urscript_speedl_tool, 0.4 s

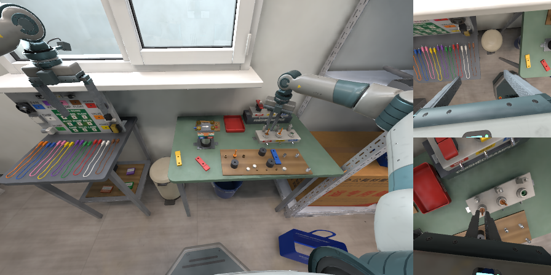R 345 496 572, 0 100 0, 87 0 -49, 16. L -460 299 437, 0 100 0, 99 0 12, 128. Base. Camera 592, 0 71 71, 100 0 0

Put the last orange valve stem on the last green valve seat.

speedl(in_tool([-0.160, -0.079, -0.044, 0.00, 0.00, 0.00]), a=5) # right
rq_move(224) # right
speedl(in_tool([0.000, 0.000, 0.000, 0.00, 0.00, 0.00]), a=5) # left
rq_move(0) # left
set_base([0.000, 0.000, 0.000])
